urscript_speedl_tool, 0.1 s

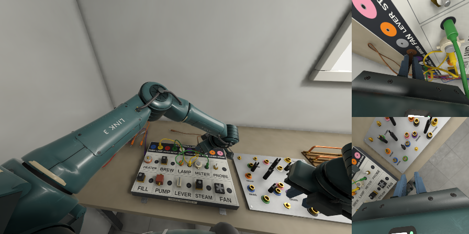R 324 350 135, 17 97 19, 73 1 -69, 22. L 119 468 407, -37 83 43, -78 -2 -63, 11. Base. Head 20 34. Camera 537, 0 56 83, 100 0 0

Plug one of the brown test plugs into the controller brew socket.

speedl(in_tool([0.000, 0.000, 0.000, 0.00, 0.00, 0.00]), a=5) # right
rq_move(205) # right
speedl(in_tool([0.017, -0.002, 0.025, 0.00, 0.00, 0.00]), a=5) # left
rq_move(255) # left
set_base([0.000, 0.000, 0.00])
set_head([0.00, 0.00])
